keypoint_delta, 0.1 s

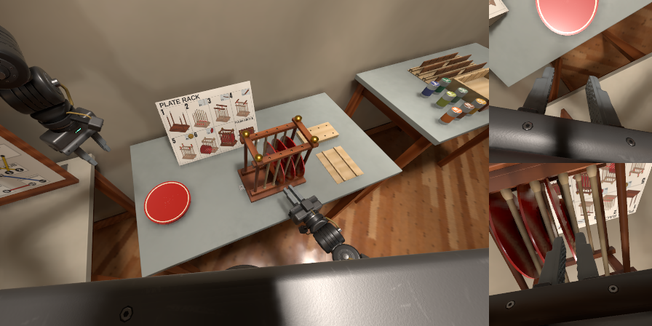R 168 681 334, -50 9 86, -87 -1 -50, 14. L -412 447 330, 0 100 0, -38 0 -92, 40. Base. Head -4 56. Camera 1579, 0 83 56, 100 0 0

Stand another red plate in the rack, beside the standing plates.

R479495473486496495489504491 L500500500 B500500500 E501500
